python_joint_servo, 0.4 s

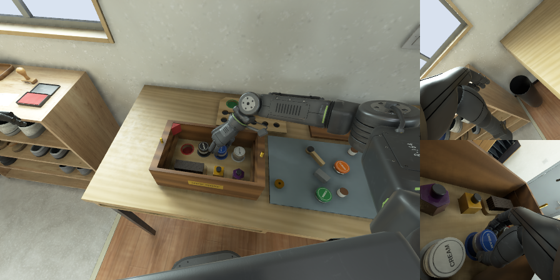R joints 70 40 -94 86 113 -55 -83, 479 -106 928, 9 4 -99, -38 92 0, 33, tips 13 17 104, 20 63 105, 5 63 105, -9 35 47, -18 36 43. L joints 122 86 -129 93 99 -47 -13, 500 480 1091, 0 0 -100, -97 26 0, 81, tips 13 10 103, 18 -89 104, 3 -90 105, -11 -90 102, -24 -88 86. Torso joints 835. Base. Head -9 54. Camera 126 -9 1495, 57 -9 -81, -15 -99 0
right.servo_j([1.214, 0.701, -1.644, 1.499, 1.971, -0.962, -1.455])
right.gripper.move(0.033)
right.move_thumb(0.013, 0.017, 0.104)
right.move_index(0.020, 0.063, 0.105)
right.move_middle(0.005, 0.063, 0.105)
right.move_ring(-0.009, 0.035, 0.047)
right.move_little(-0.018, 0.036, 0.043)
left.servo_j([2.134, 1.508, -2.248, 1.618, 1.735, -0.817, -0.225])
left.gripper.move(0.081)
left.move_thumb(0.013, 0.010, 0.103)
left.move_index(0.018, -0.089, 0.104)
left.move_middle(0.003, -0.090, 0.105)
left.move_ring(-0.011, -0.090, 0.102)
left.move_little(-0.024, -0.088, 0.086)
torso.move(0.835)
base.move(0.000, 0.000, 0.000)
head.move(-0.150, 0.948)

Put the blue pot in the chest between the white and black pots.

right.servo_j([1.208, 0.700, -1.643, 1.494, 1.969, -0.960, -1.459])
right.gripper.move(0.036)
right.move_thumb(0.013, 0.015, 0.104)
right.move_index(0.020, 0.065, 0.105)
right.move_middle(0.005, 0.065, 0.105)
head.move(-0.147, 0.947)
